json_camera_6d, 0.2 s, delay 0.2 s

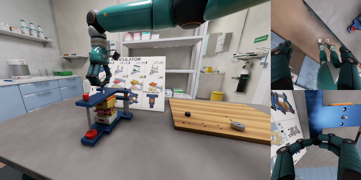R -138 -16 377, -1 97 22, -27 21 -94, 12, tips 0 -15 129, 12 13 130, -12 14 130. L -326 -43 71, 0 97 25, 91 -10 40, 126, tips 0 75 145, 12 -74 147, -12 -74 147. Base. Head -24 14. Camera 208, 0 -97 -25
{"right": {"position": [-0.138, -0.016, 0.377], "rotation": [0.963, 0.071, -0.259, -0.268, 0.212, -0.940], "gripper": 0.012, "thumb": [0.000, -0.015, 0.129], "index": [0.012, 0.013, 0.130], "middle": [-0.012, 0.014, 0.130]}, "left": {"position": [-0.326, -0.043, 0.071], "rotation": [-0.410, -0.225, 0.884, 0.912, -0.103, 0.396], "gripper": 0.126, "thumb": [0.000, 0.075, 0.145], "index": [0.012, -0.074, 0.147], "middle": [-0.012, -0.074, 0.147]}, "base": [0.000, 0.000, 0.000], "head": [-0.419, 0.250]}

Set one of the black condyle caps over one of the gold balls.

{"right": {"position": [-0.138, -0.010, 0.379], "rotation": [0.963, 0.071, -0.260, -0.269, 0.212, -0.939], "gripper": 0.000, "thumb": [0.000, -0.011, 0.127], "index": [0.012, 0.010, 0.129], "middle": [-0.012, 0.009, 0.127]}, "left": {"position": [-0.326, -0.043, 0.071], "rotation": [-0.410, -0.225, 0.884, 0.912, -0.103, 0.396], "gripper": 0.126, "thumb": [0.000, 0.075, 0.145], "index": [0.012, -0.074, 0.147], "middle": [-0.012, -0.074, 0.147]}, "base": [0.000, 0.000, 0.000], "head": [-0.420, 0.250]}
